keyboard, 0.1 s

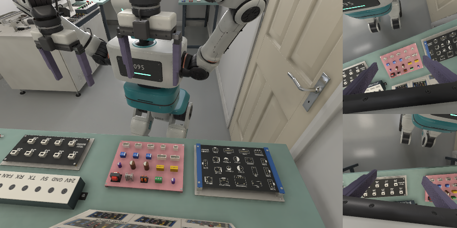R -353 342 551, 0 100 0, 95 0 -30, 128. L -58 274 450, 0 100 0, 95 0 -30, 128. Base. Camera 583, -1 69 73, 100 1 0

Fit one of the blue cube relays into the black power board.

B 6 0 0.9
